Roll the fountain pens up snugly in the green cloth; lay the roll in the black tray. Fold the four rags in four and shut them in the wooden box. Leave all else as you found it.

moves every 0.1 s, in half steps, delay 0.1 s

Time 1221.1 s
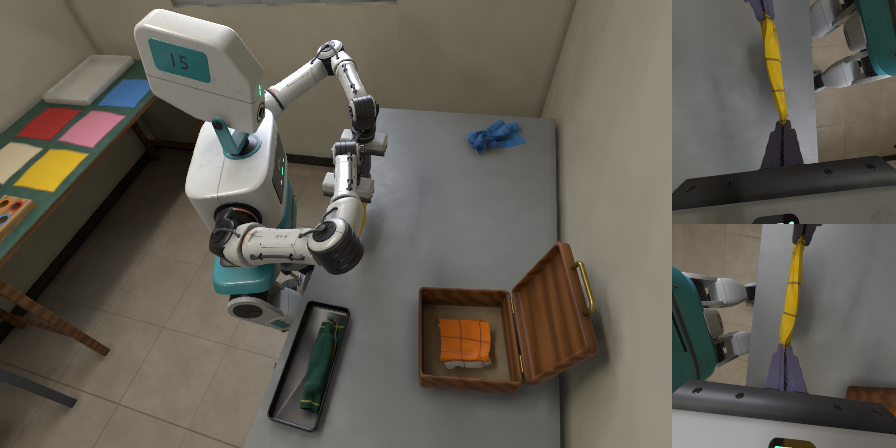C551 R480731431493600502596508474002e482653355 L492731474493600502404493526002e476665545

R473498464 L473498464499498504500
R475500466501500504500e477500462 L473500466
R472502468501500504500 L472502468502500502500
R470504467499498504500 L470504467501500504500
R474512470501498504500 L471512471501500506500
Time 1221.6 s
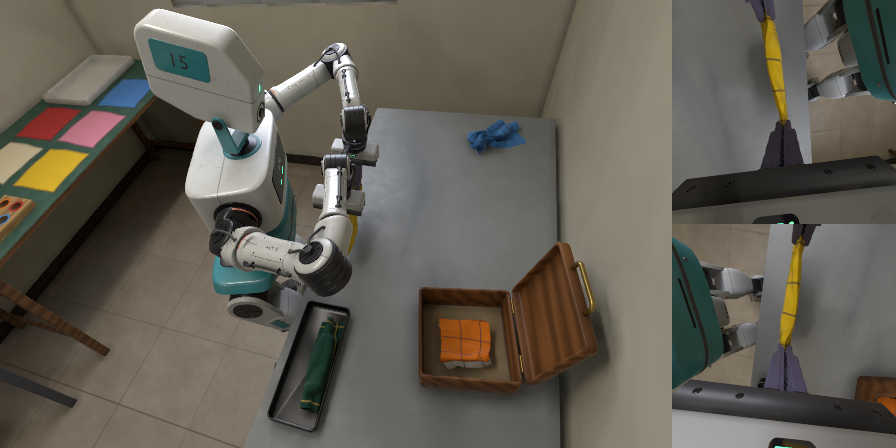C551 R473731421490599503596510475002e476653345 L484731464491600502404491525002e480664537

R479520475501500506500 L478522477501500506500
R497528483500500508500 L497528483503500507500
R516534491502500509500 L517532489503500507500
R528534492502500509500 L528534492502500509500
R533530491503500507500 L532532493500500508500e508514481
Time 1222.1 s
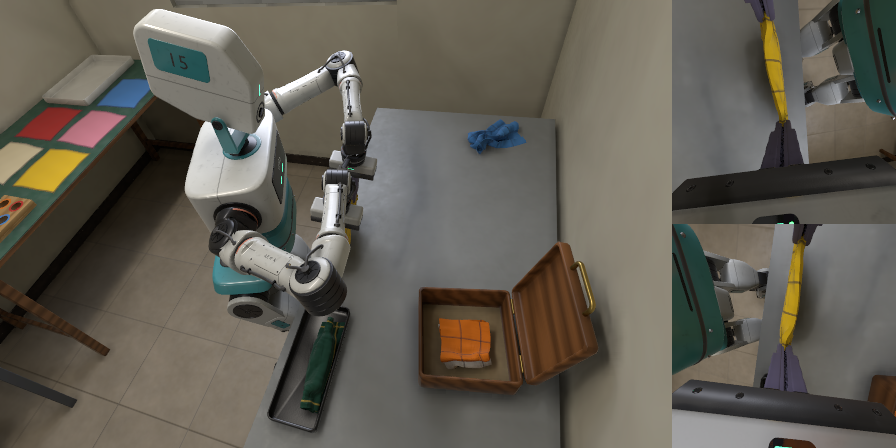C551 R470737415484599504596516475002e474659339 L482737459485599504404484525002e483667531

R535526489503500507500 L535528491501500506500e508514481
R537524489501500506500 L537522489501500506500
R539524490501500506500 L537522491503500507500
R537524489503500507500 L537524491503500505500
R535524489503500505500 L537524489501500504500
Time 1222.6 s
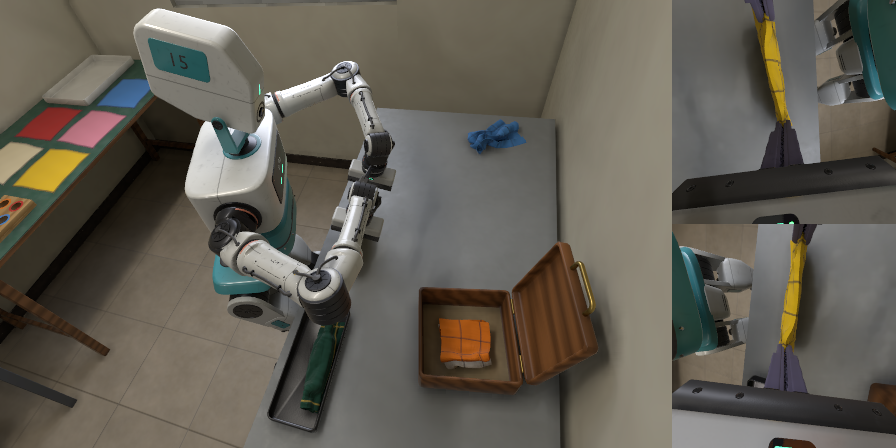C551 R480744413477597505594524476002e476666338 L491744456477597505406476525002e486673525

R535524491501500504500 L535524489501500504500
R534524493501500504500e509508508 L535524491501500504500
R533524491501500504500 L532524493501500504500
R531522490501500504500 L530522492501500504500
R528522492501500504500 L528522492501500504500
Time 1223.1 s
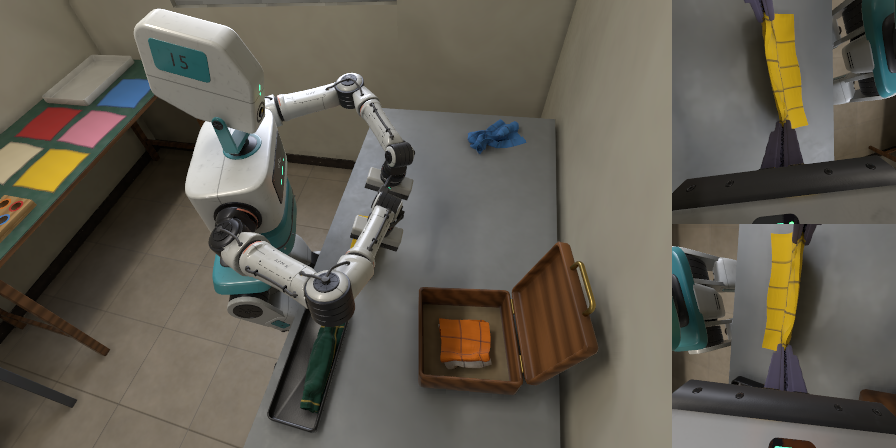C551 R490751410472596507593529476002e478670339 L501751454472596506407471524002e488678517

R526520493501500504500 L528522492501498504500
R524518493 L526520493502500502500
R524518493502500502500 L522518494502500502500
R522518494501500504500 L522516494502500502500
R520516494 L522516494502500502500
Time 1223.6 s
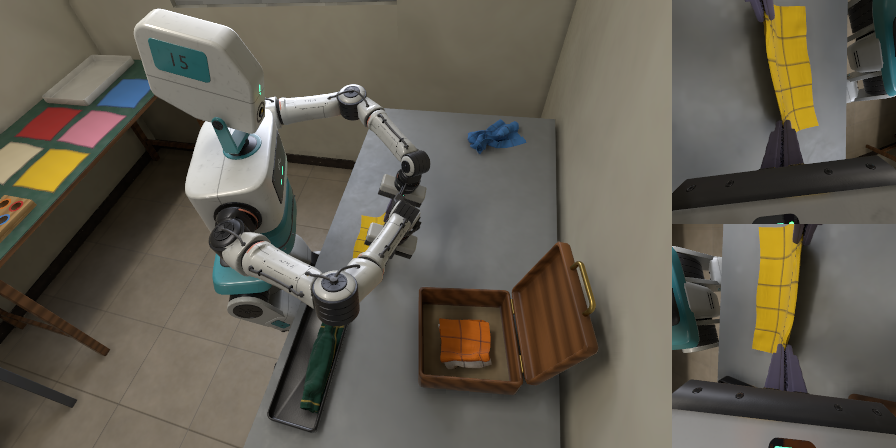C551 R497756408468594508592533477002e480674341 L508756452468595507409467524002e489683509

R517516495500500502500 L520516494502500502500
R517514495 L517514495502500502500
R517512495502500502500 L515514495
R515512497 L515512497
R513510497 L513510497500500502500
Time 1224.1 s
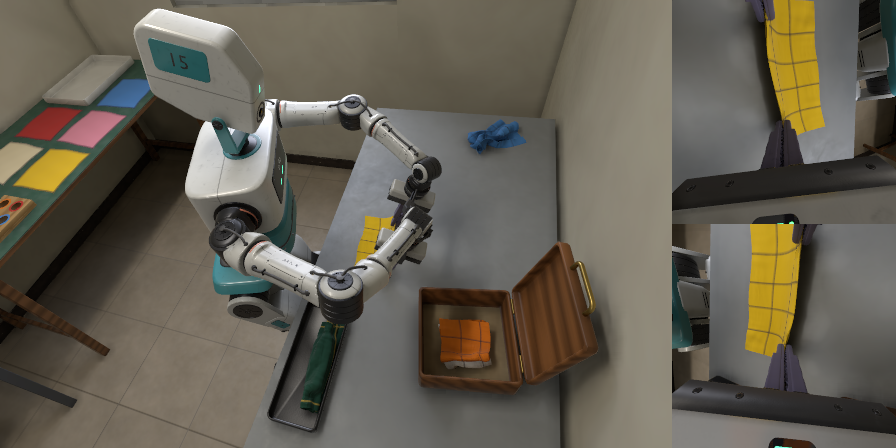C551 R502761407466594509591535477002e482677343 L513761450466594508409465523002e489686502

R511508496500500502500 L511508496
R509508496 L509508496502500500500
hold
R502502500
hold
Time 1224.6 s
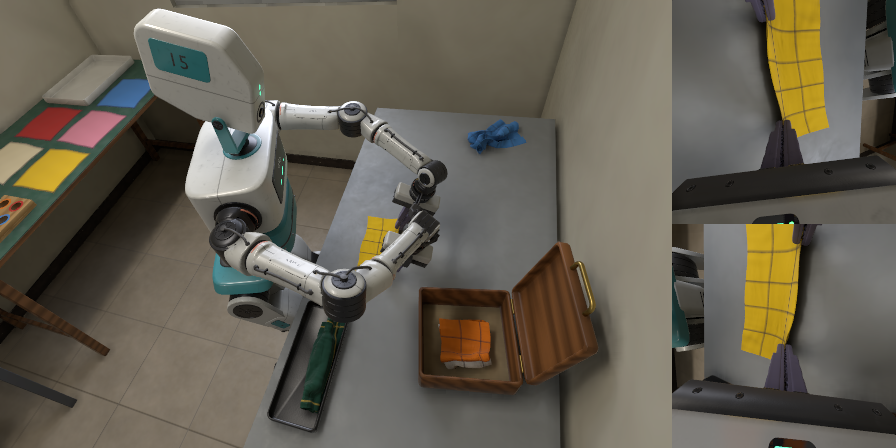C551 R505763406464593509590537477002e483679345 L516763450465593509410464523002e488688497

R500500500
L500500500500500502500
R502502498 L502502498
R504504499 L504504499
R504504499502500502500 L504504499
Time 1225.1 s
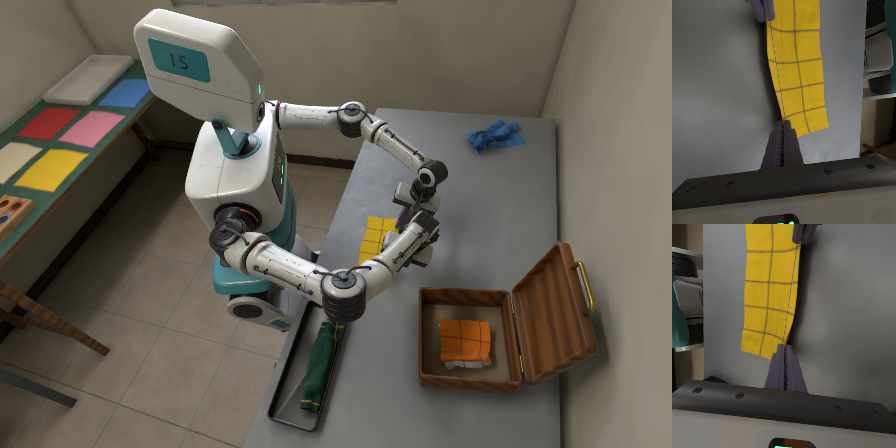C551 R505763406465593509590536477002e483679345 L516763450464593509410463523002e488688496

hold
R500500500500500500500
hold
hold
R500500500500500500510 L500500500500500500510
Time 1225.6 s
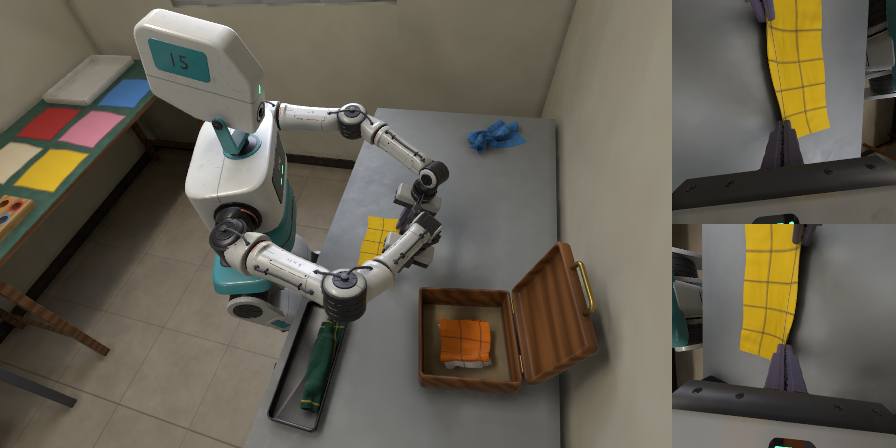C551 R506763406464593509590537477002e483679345 L517763450464593509410463523002e488689495

hold
hold
L500498500
hold
hold
R500498500500500500508 L500500500500500500508
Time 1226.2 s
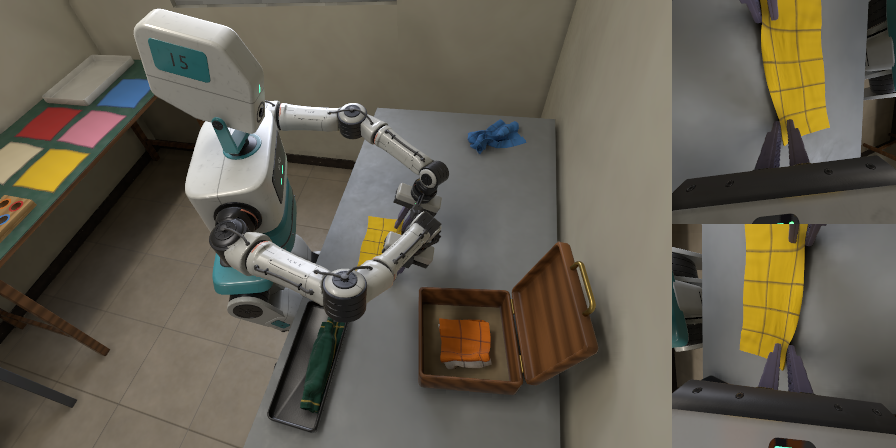C551 R506763406464593509590537477012e483679345 L517763450464593509410463523012e488689495

R498498500 L498500502
R496498501500500500508 L496498501500500500508
R495496503 L496496501
R493494503 L494494501
R496490501e498486498 L496492501e503488505
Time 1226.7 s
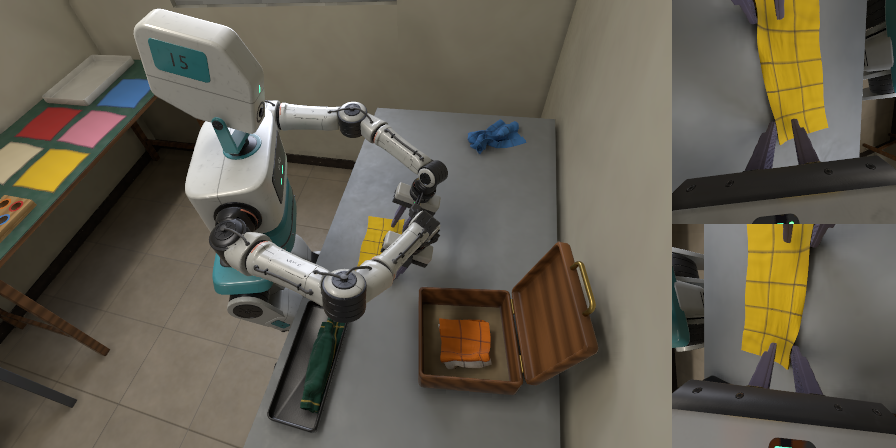C551 R505763407464593509590537477028e483679345 L516763450465593509410463523028e488688497

R498486500 L498488502
R504478499 L504478499
R509470498500500500503 L511468498
R509474498500500498500 L510468502498500498500
R504482499499500496506 L506472509497500493500
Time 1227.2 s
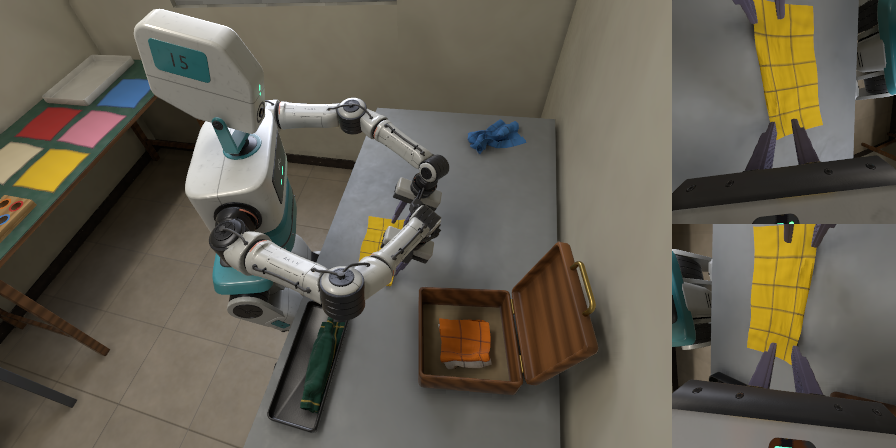C551 R506757406465593509590537477028e483676345 L517757450465593509410464523028e488685496

R503480503498500491500 L507466514498500489500
R505474503496500489512 L508460518497500487500
R505474503497502487500 L510464522495494487500
R505478505497502487500 L511472527495488487500
R503484507496510491500 L514478532496482489500e494474556
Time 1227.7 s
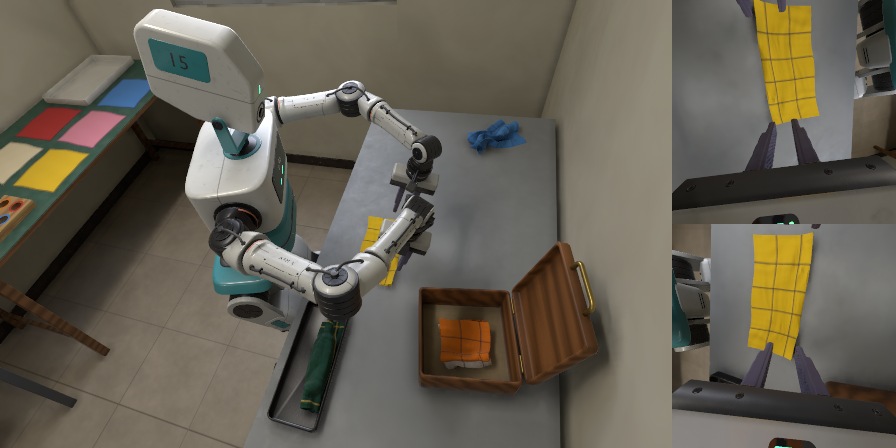C551 R507751407474596507593527475040e481672343 L519748455475597505406475522028e489678508

R502490509495518495504 L517480536496476491503
R502494509496522499500 L520484539495472493500
R504494509496522499500 L522484539493470492504
R504494511497524497500 L524484540494470491500
R500494510497524497504e498484502 L526486542496470491500
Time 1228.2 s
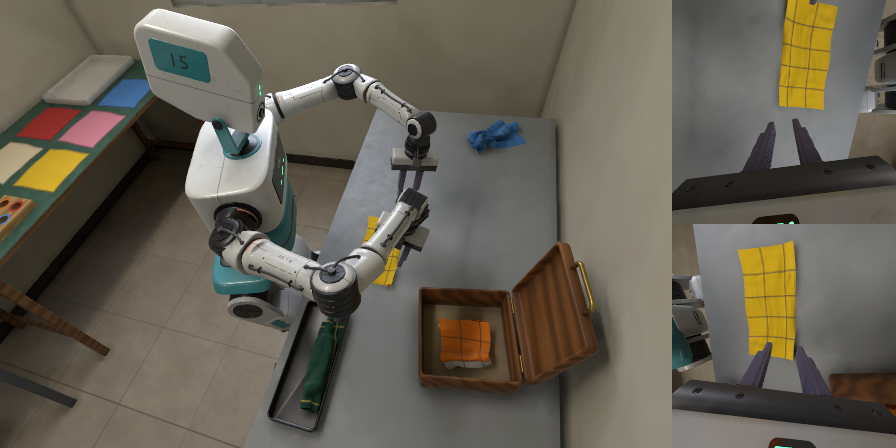C551 R508748409479598507588522458044e480669343 L524742465485599495401485498032e486673524

R500494510498522500500 L526488542495470493500
R502494511498522500500 L528490543493470492503
R502496511497524497500 L530490541494470491500
R500496510497524497504 L532490544496470491500
R498496510496522499500 L534492544496470491500
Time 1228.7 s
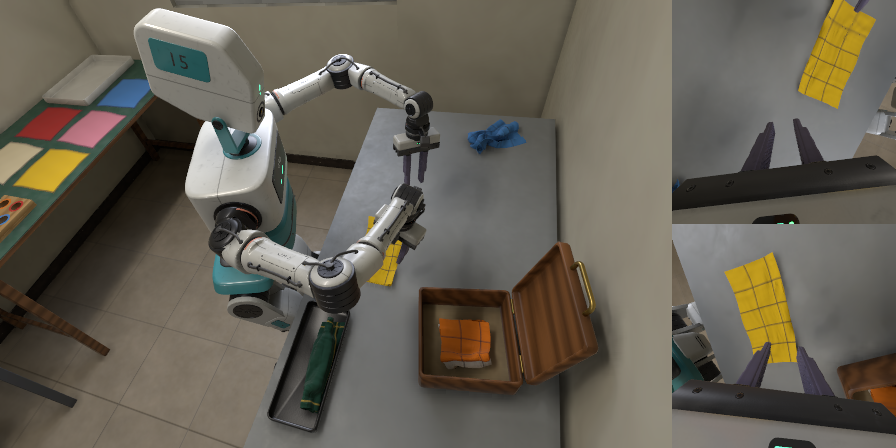C551 R508747412483598509577519439052e480666344 L532739477496599487405492470035e482672537

R500496510496522499500 L534494544494470491500e482492535
R500496510497524497500 L534494544494470491500
R499494512497524497504 L534496544496470491504
R498496512497522497500 L534498544496472491500
R498498512496522499500 L536498544494472491505
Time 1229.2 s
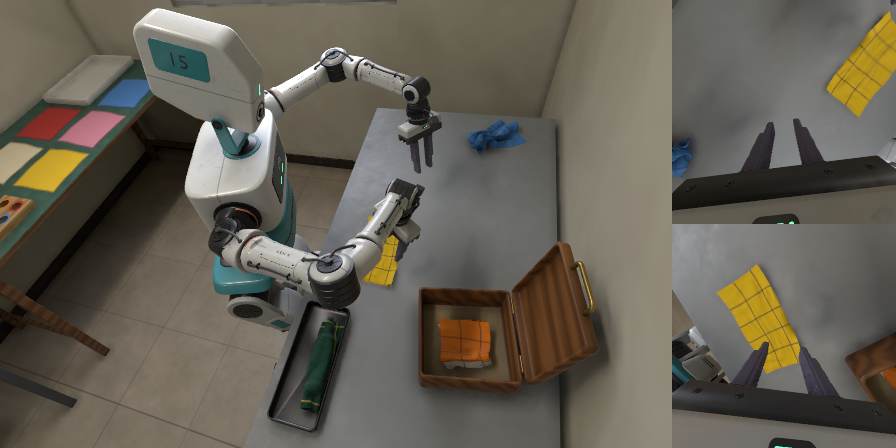C551 R508745415487599509561515422056e481664345 L541738489509598483417498445035e476671546

R498496512496524499500 L536498544494470491500
R498496512497524497504e500484508 L536498544496470489500
R498498512497522497500 L536498544496470489500
R496498511498522500500 L538498545495472487500
R497498514498524498500 L541500546495472487500
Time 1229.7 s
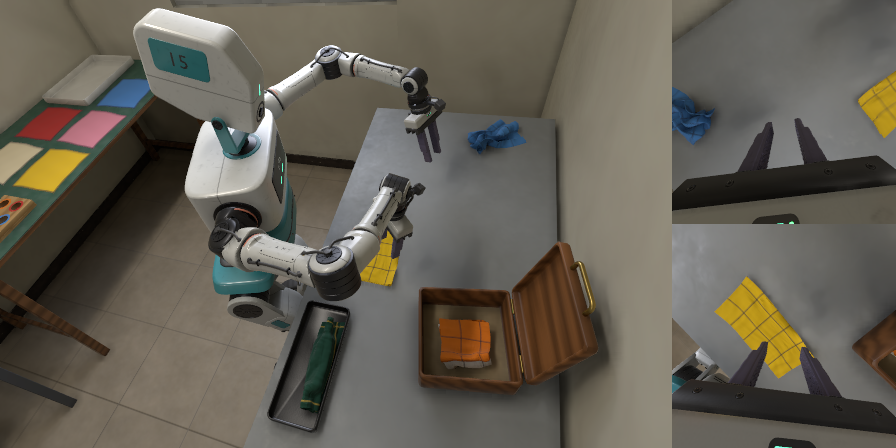C551 R507745418490599507543511410060e481661347 L551737502523596483436502424040e472672553

R497498514497524497505 L542500544497472487504
R495498513496522499500 L544500544497472487500e490496510
R495498513496522499500 L543500546495470485505
R495498513497522497500 L545498546495470485500
R495498513497524497504e501482513 L548498545497472487500
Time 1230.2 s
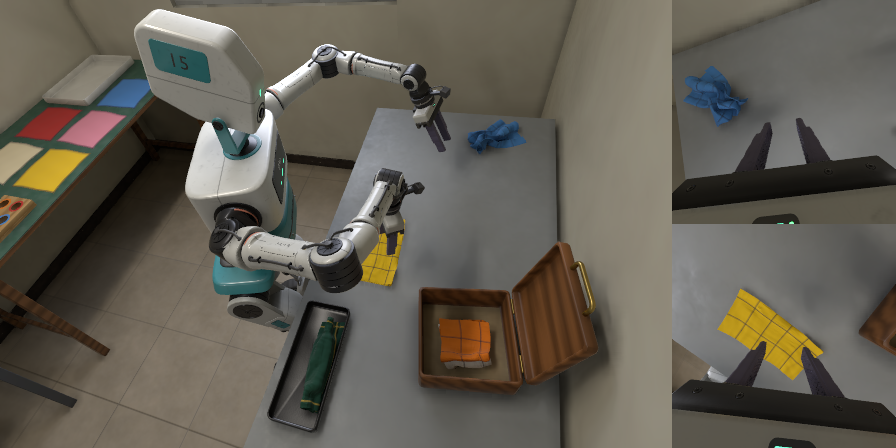C551 R505744422494600506522507403065e482659350 L562737514540591488459505409045e469673557

R493500513497524497500 L548500545497472487500
R493500513496522499500 L548502545497472487500
R493498515496522499500 L549502547495472487500
R495498515497524497504 L552500546495472485503
R493500515498522498500 L550500543497472485500
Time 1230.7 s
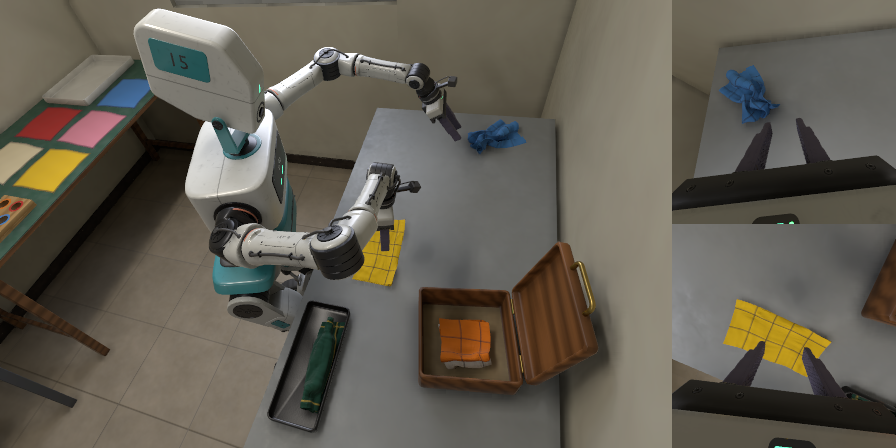C551 R504744426497600503500503400073e483655355 L576737528553585496486505401045e469675557

R493500513498520498500 L549502541497472487504
R494500511496520499500 L543502540496476489500
R494500511496518499500 L538502535498480489500
R496500511498514500500 L533502529498482491500
R496500507500512498503 L528502522497484493500
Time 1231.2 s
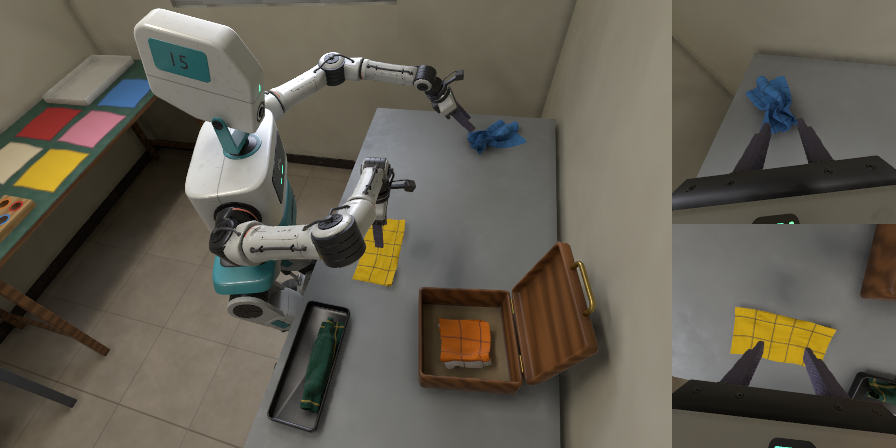C551 R502744429499600501481500402073e484653360 L587738538561579507509502400049e473678553

R497500505500508498500e498490508 L523502519499488494500
R497500503498506500500 L516502514499492494500
R497500503 L507500508
L502500502500498500500
hold
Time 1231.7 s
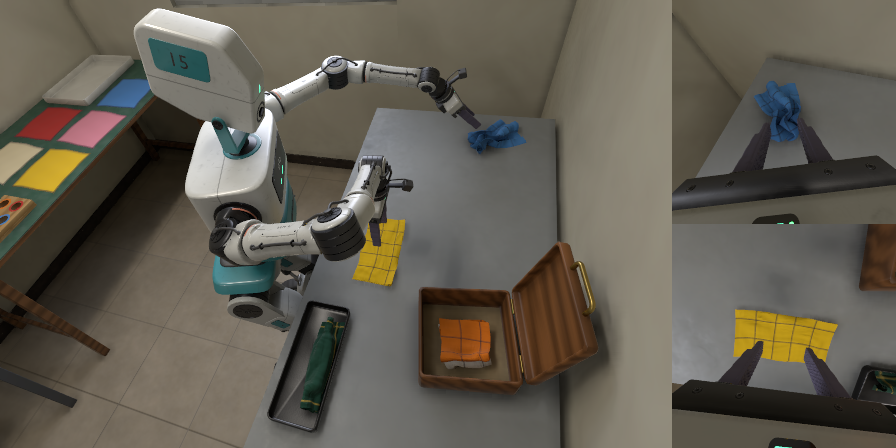C551 R501744430500600500475500403076e484651362 L591738542564576511518500402049e475680550

R500500500
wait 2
R500516502
R500536502
R500550502
R497554503
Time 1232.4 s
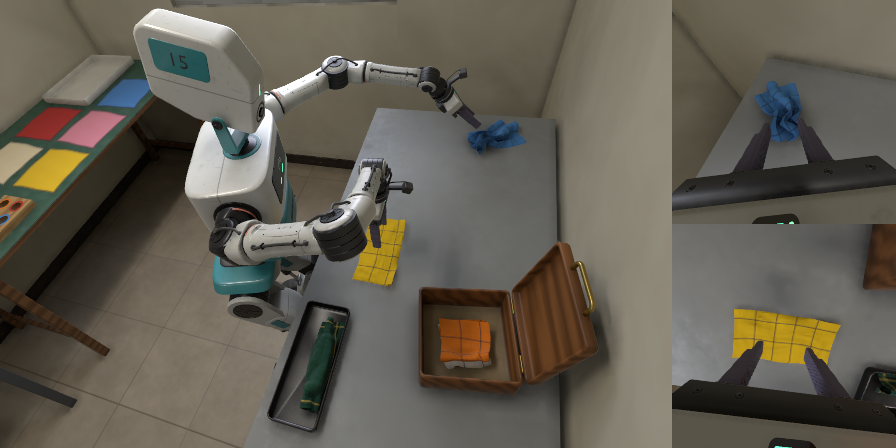C551 R501748431500600500475500403076e485653363 L591738542563576512518500402049e475680550

R497548503
R500540502e508514510
R500534500
R500530502
R500526500
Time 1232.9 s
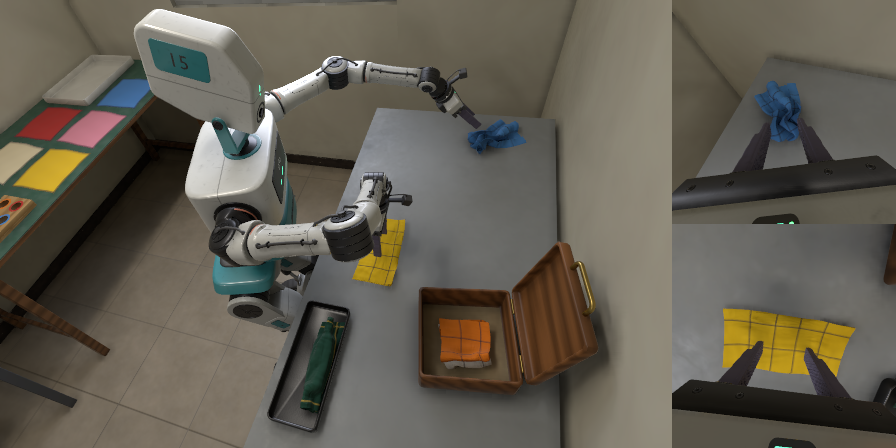C551 R501760431500600500475500403076e488658366 L591738542563576512518500402049e475680550

R500522500
R500518500
R500514500
R500508500
R500504500
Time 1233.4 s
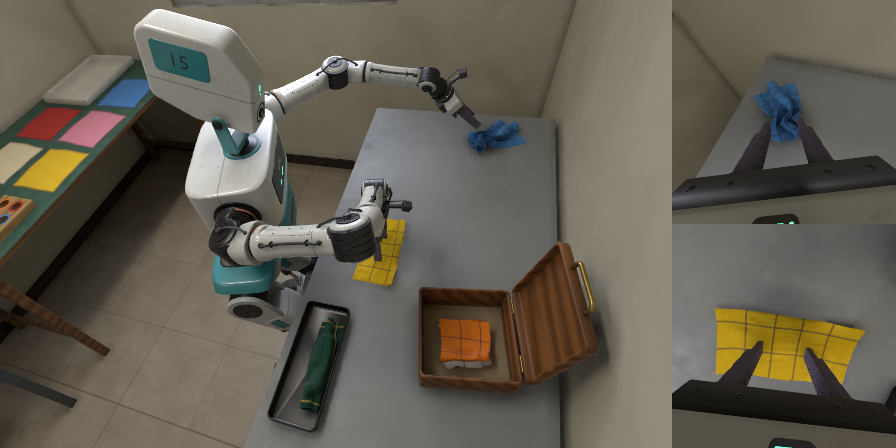C551 R500766431500600500475500403076e489662367 L591738542563576512518500402049e475680550

R500506500500500500490
hold
hold
hold
hold
hold
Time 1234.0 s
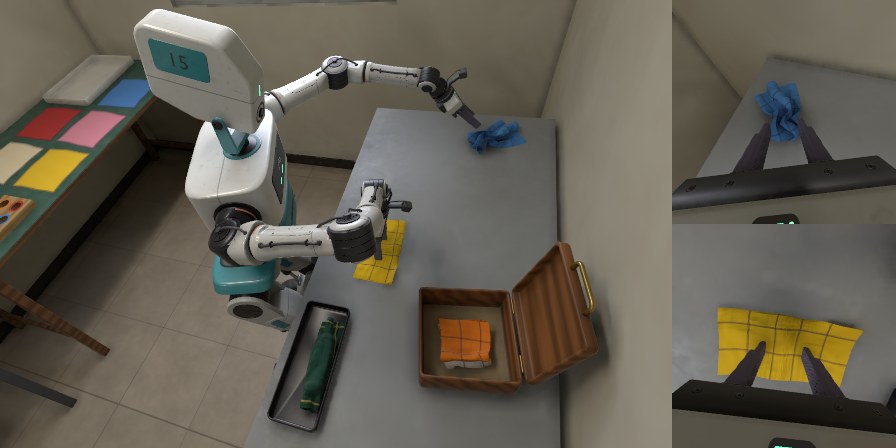C551 R501766432500600500475500403066e489662367 L591738542564576512518500402049e475680550

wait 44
R500504498500500500490
hold
hold
hold
R500504500500500500497
hold
R500504500500500500492
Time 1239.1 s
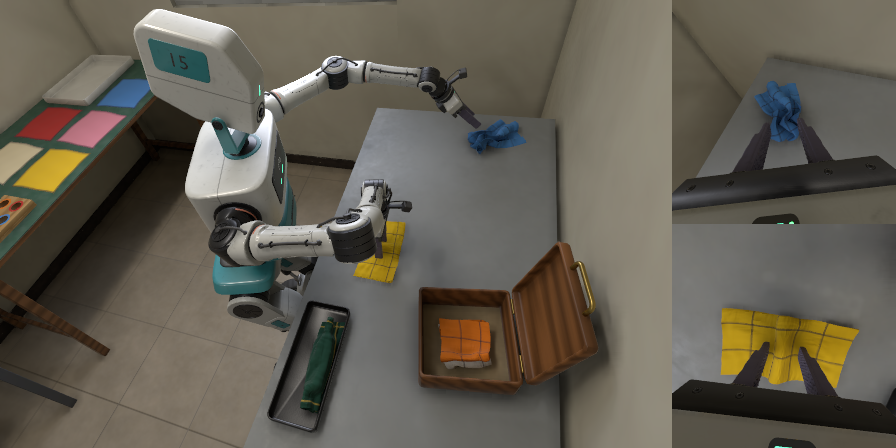C551 R501766432500600500475500403054e489662367 L591738542564576512518500402049e475680550

hold
hold
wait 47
R498504500500500502490
hold
hold
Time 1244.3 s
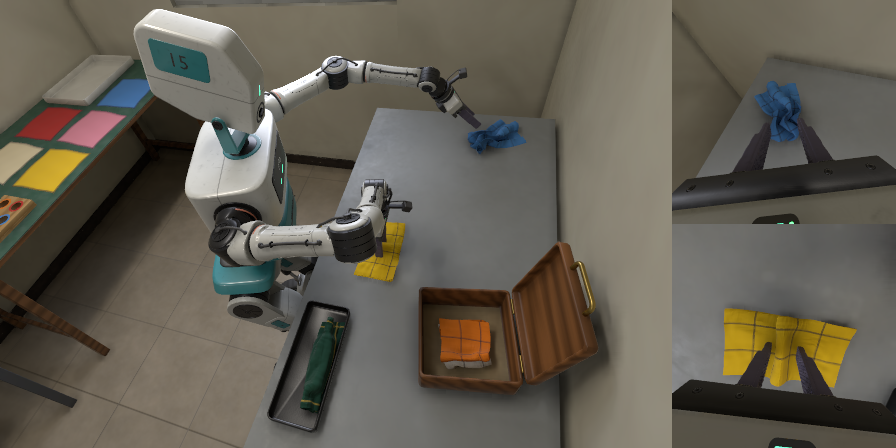C551 R501766432500600500475500403046e489662367 L591738542563576512518500402049e475680550

hold
R498504498500500500500
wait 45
R500504498500500500490
hold
hold
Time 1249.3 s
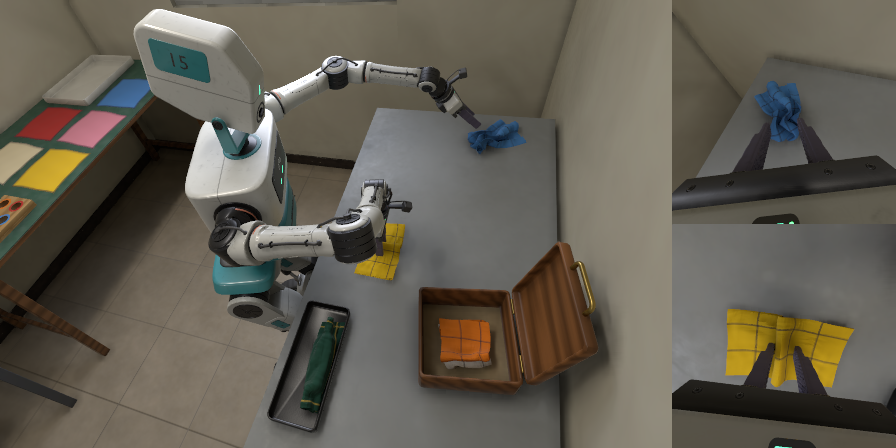C551 R501766432500600500475500403036e489662367 L591738542564576512518500402049e475680550

hold
hold
R498504500500500500497
hold
hold
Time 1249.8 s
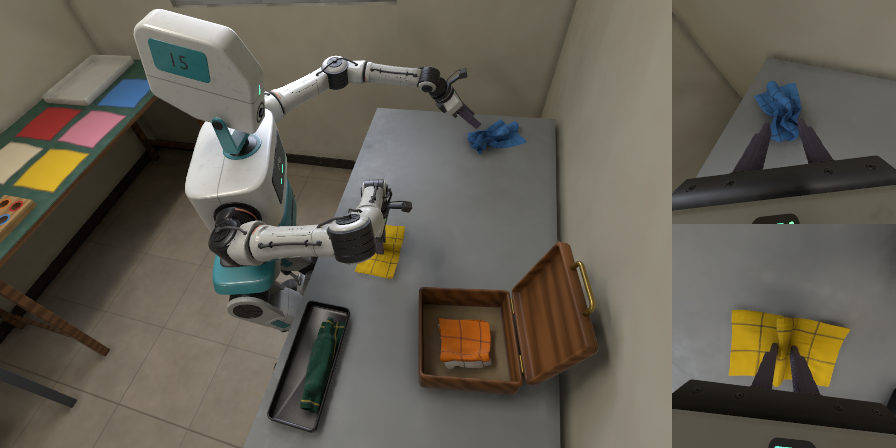C551 R501766432501600500475500403023e489662367 L591738542564576512518500402049e475680550

R498504500500500502492
hold
hold
hold
R500504500500500500492
hold
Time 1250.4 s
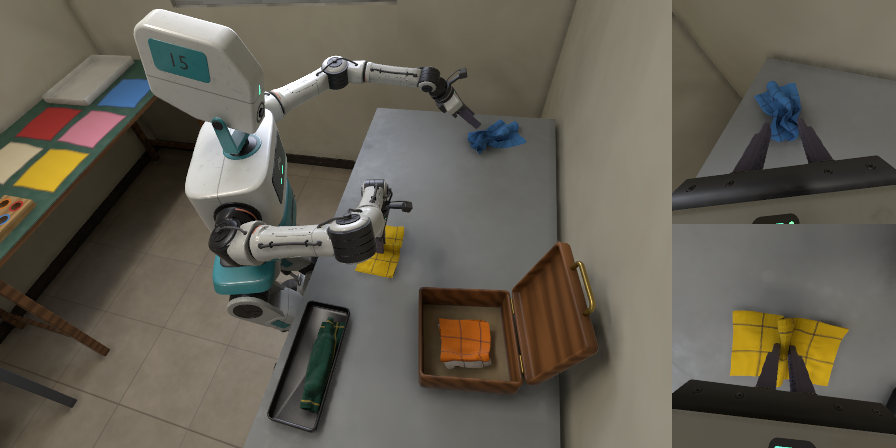C551 R501766431500600500475500403016e489662367 L591738542564576512518500402049e475680550

hold
hold
R498504500500500500494
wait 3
R500500500
R500494500
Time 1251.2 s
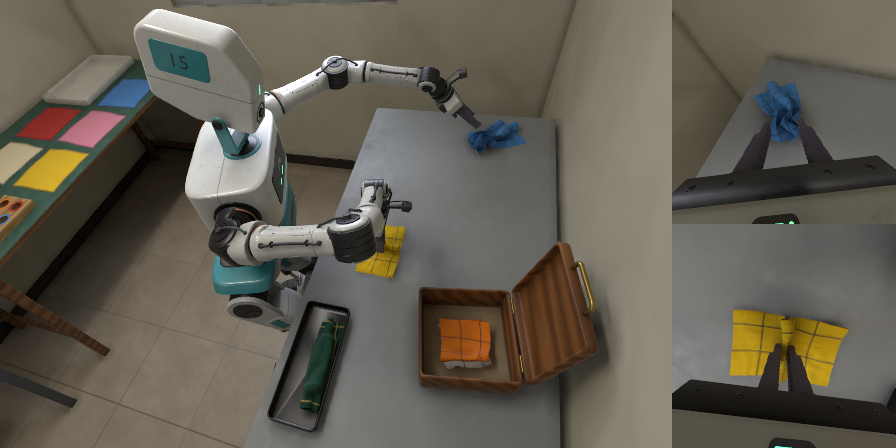C551 R501766432500600500475500403012e489662367 L591738542563576512518500402049e475680550

R500486500
R498480500
R500476500
R500476500
R500478500e495482497
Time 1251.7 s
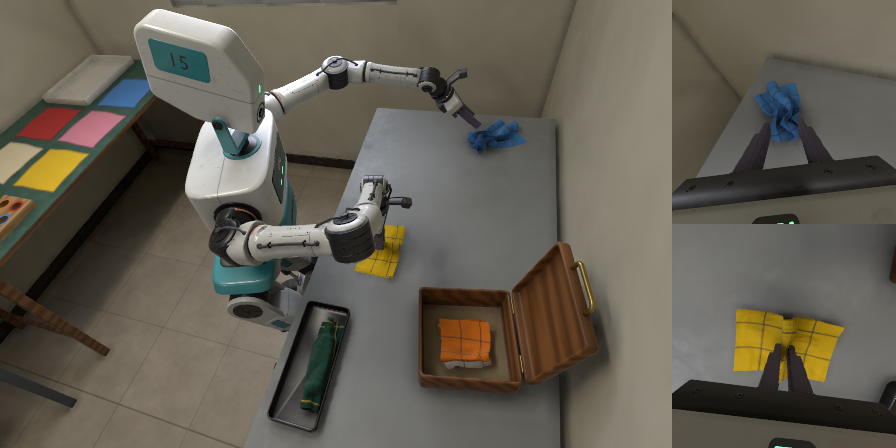C551 R501761432500600500475500403012e489660366 L591738542563576512518500402049e475680550

R500478498
R500482500
R500488500
R500494500
hold
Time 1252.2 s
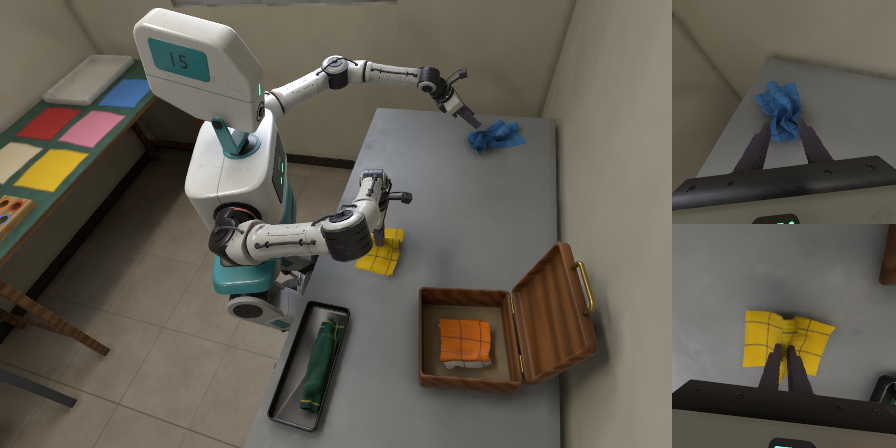C551 R501757431500600500475500403012e487657365 L591738542563576512518500402049e475680550

hold
R502494500
R502488498
R504478499
R505472497
R507468497
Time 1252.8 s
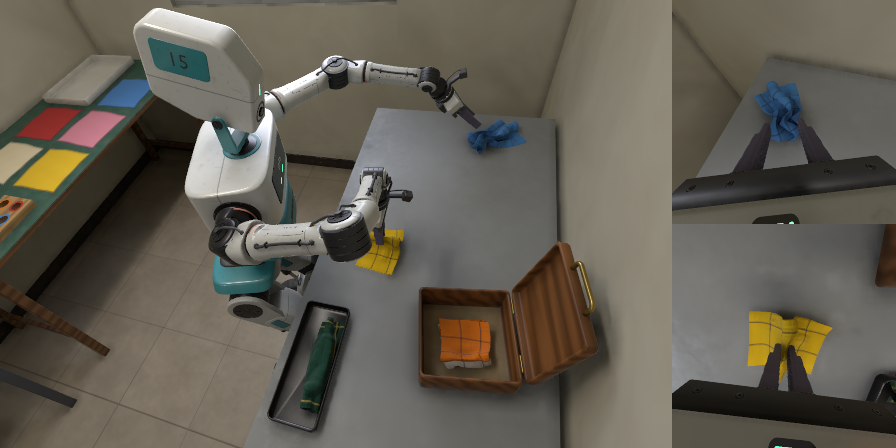C551 R501754431500600500475500403012e487656364 L591738542563576512518500402049e475680550

R507466497
R507466497
R509466498
R509466498
R507464495e489482496
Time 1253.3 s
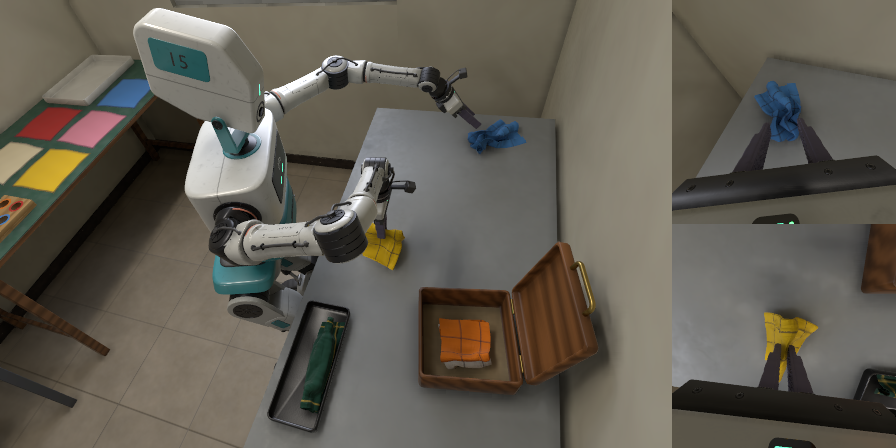C551 R503745431500600500475500403012e485652362 L591738542563576512518500402049e475680550

R507466497e489482496
R507470497e492488498
R505478497e495492497
R502486498e497494497
R502492500
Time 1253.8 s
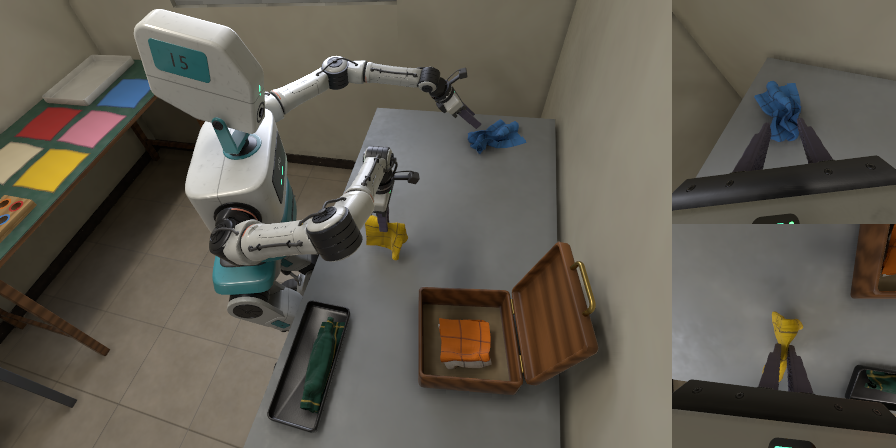C551 R505736430500600500475500403012e482649361 L591738542563576512518500402049e475680550

hold
hold
hold
hold
hold
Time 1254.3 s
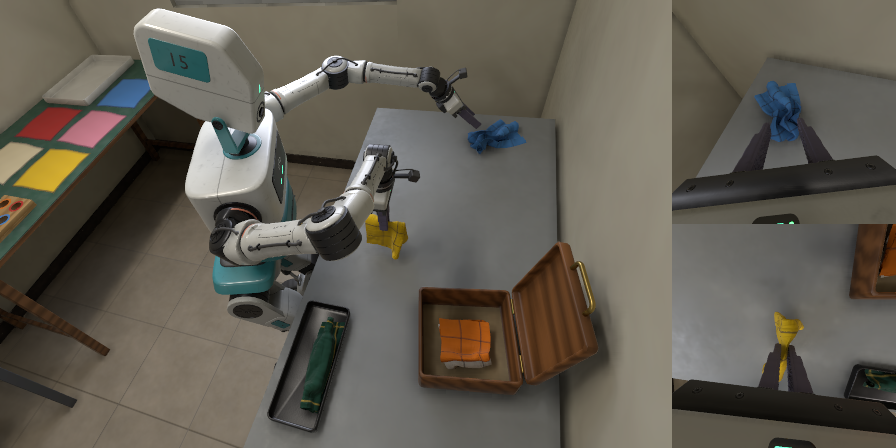C551 R505735430500600500475500403012e482648361 L591738542563576512518500402049e475680550

hold
hold
hold
hold
hold
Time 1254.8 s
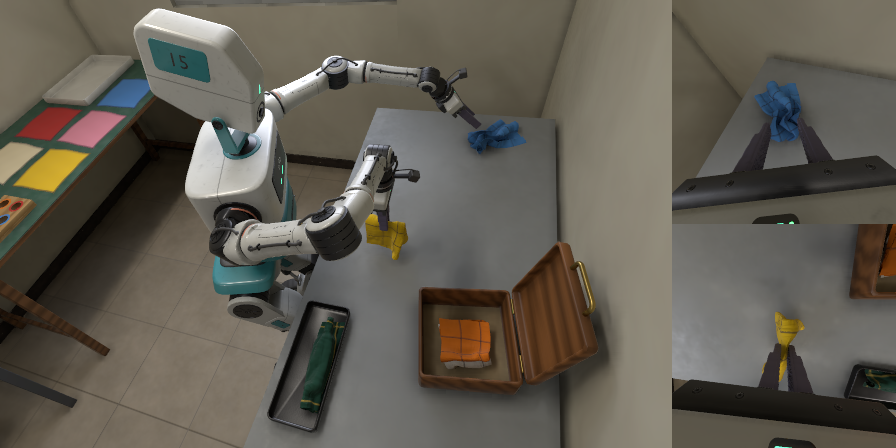C551 R505735430500600500475500403012e482648361 L591738542563576512518500402049e475680550

hold
hold
hold
hold
hold
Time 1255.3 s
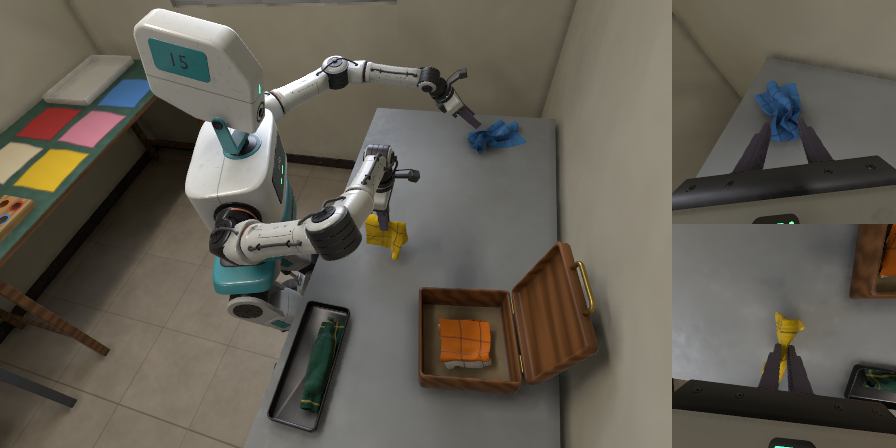C551 R505735430500600500475500403012e482648361 L591738542563576512518500402049e475680550

hold
hold
hold
hold
R503494497500498500500
R508488493
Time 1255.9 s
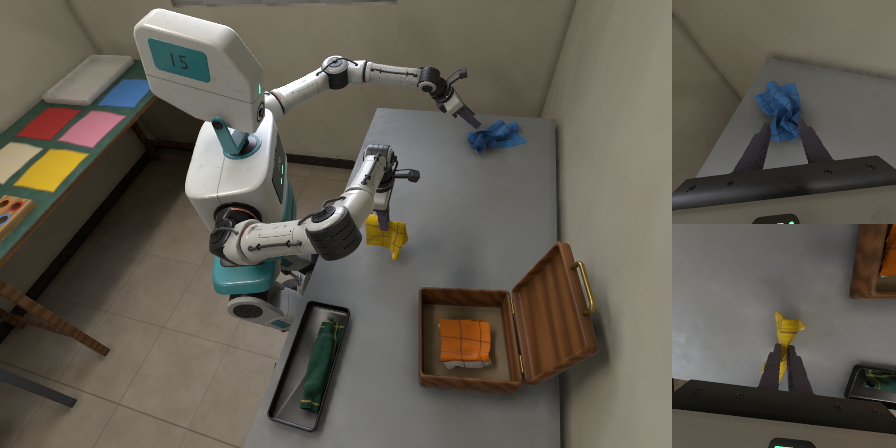C551 R505735430500600500475500403012e482648361 L591738542563576512518500402049e475680550

R512480490500496500500
R515476487500494500500
R520470484500494500500
R525466481500492500500
R528466475500492500500
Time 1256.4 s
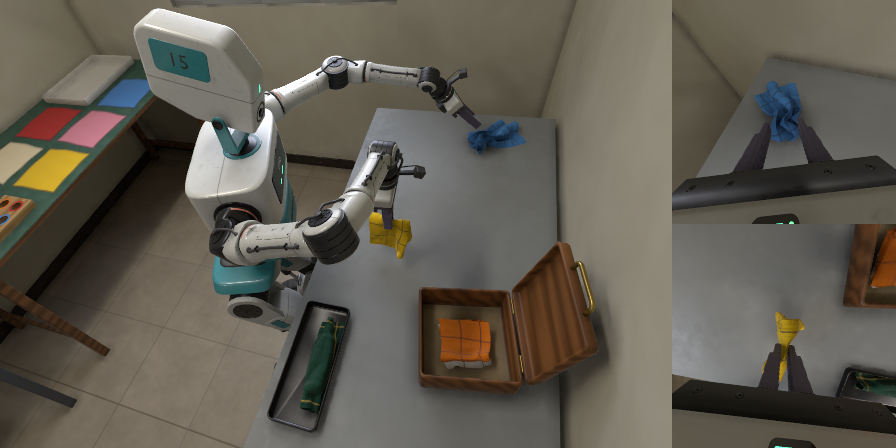C551 R509729427500600500479500402012e481648358 L591738542563576512518500402049e475680550

R528468473500492500500
R528470473500490500500
R528472473498492500500
R530476474498496500500
R531478472500498500500e493494494
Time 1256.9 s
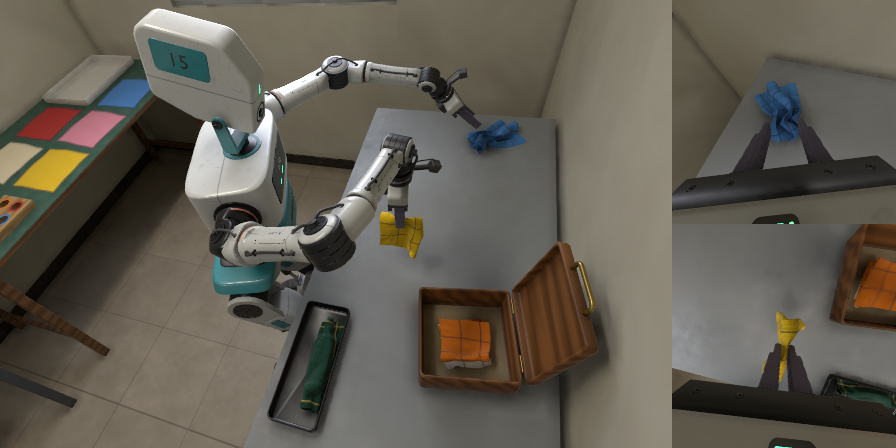C551 R517721420500600500487500401012e479647355 L591738542563576512518500402049e475680550

R531480470
R531480468
R534482466
R533484468
R529488471
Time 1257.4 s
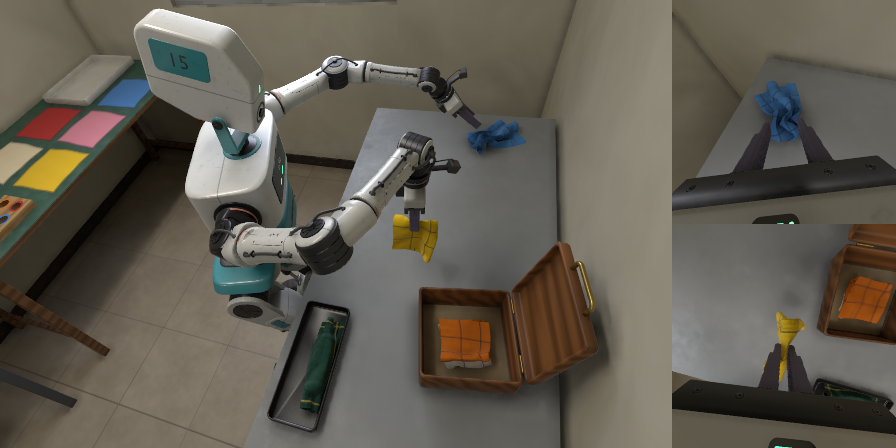C551 R526715411500600500488500401012e478647353 L591738542563576512518500402049e475680550

R524492474
R516494481
R511496488
R508498493
hold
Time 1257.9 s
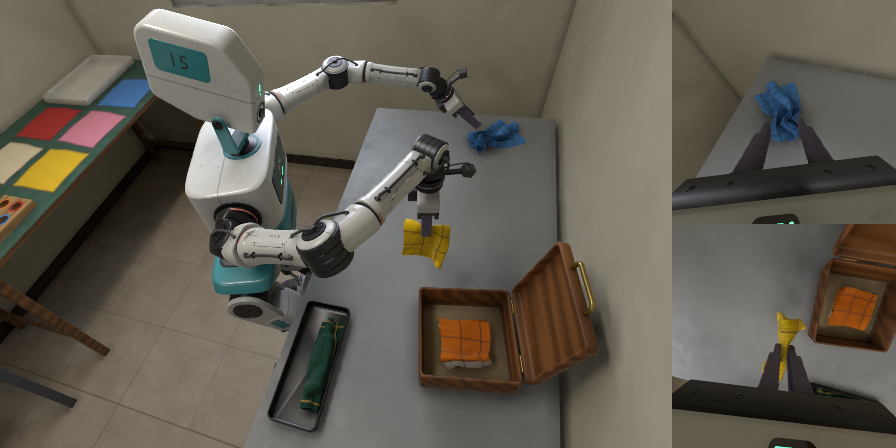C551 R531713406500600500488500401012e478648352 L591738542563576512518500402049e475680550

hold
hold
hold
hold
hold
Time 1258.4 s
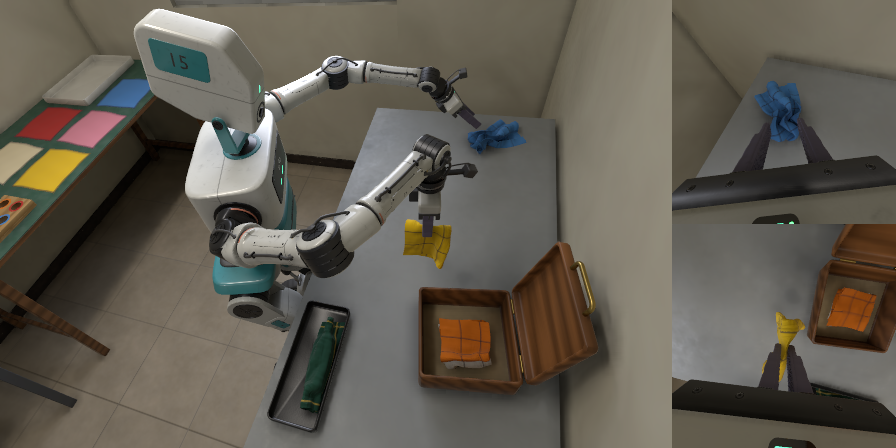C551 R532713405500600500488500401012e478648352 L591738542563576512518500402049e475680550

hold
hold
hold
hold
hold
